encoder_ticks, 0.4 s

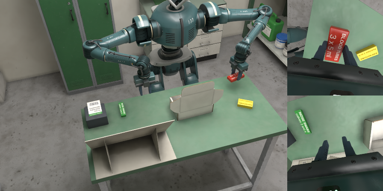R joints 102 74 -104 132 90 -85 57, 333 -279 983, 1 0 -100, -1 100 0, 40. L joints 89 80 -106 133 79 -78 -25, 304 302 914, -1 -1 -100, 98 18 -2, 45. Torso joints 422. Base. Camera 1485 -531 2122, -70 14 -70, 26 96 -6
3205,2888,863,3545,3076,1077,2696,40,3058,2959,843,3565,2945,1163,1764,45,422,0,0,2048

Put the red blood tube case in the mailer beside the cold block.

3205,2888,862,3545,3076,1078,2696,40,3087,2792,866,3563,2988,1135,2121,42,422,0,0,2048
